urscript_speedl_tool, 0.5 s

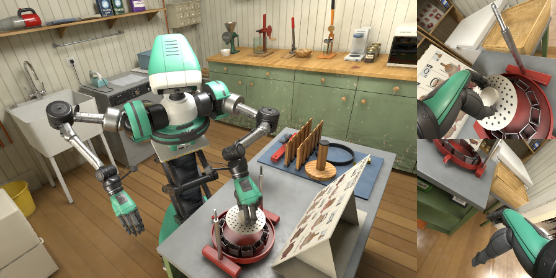R -372 754 697, 0 100 -1, 66 0 -75, 96, tips 15 -12 123, 21 105 125, 4 106 125, -12 107 122, -28 104 102. L 58 676 616, 1 100 0, -33 0 94, 44, tips 15 -15 124, 24 -74 125, 6 -75 125, -10 -42 56, -22 -41 51. Base. Camera 808, -5 50 86, 99 10 0

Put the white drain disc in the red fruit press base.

speedl(in_tool([0.000, 0.000, 0.000, 0.00, 0.00, 0.00]), a=5) # right
rq_move(0) # right
set_thumb([0.000, 0.000, 0.000]) # right
set_index([0.000, 0.000, 0.000]) # right
set_middle([0.000, 0.000, 0.000]) # right
set_ring([0.000, 0.000, 0.000]) # right
set_little([0.000, 0.000, 0.000]) # right
speedl(in_tool([0.013, 0.007, 0.072, 0.00, 0.00, 0.00]), a=5) # left
rq_move(176) # left
set_thumb([0.000, 0.000, 0.000]) # left
set_index([0.000, 0.000, 0.000]) # left
set_middle([0.000, 0.000, 0.000]) # left
set_ring([0.000, 0.000, 0.000]) # left
set_little([0.000, 0.000, 0.000]) # left
set_base([0.000, 0.000, 0.000])
